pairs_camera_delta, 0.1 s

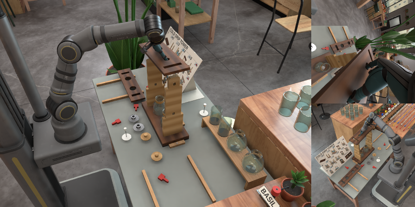R 29 -210 1142, 46 62 64, -35 -54 77, 51, tips 14 -4 105, 13 83 105, 6 38 53. Base. Camera 1011, -3 -74 -67

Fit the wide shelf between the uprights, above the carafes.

position x=+2 y=+4 z=-2 rotation rx=-0.2 ry=-0.3 rz=+0.3 grip=-15 thumb thumb_x=+1 thumb_y=+31 thumb_z=+1 index index_x=+1 index_y=-33 index_z=+0 middle middle_x=+0 middle_y=+0 middle_z=+0 | base forward=+0 left=+0 turn_left=+0.0
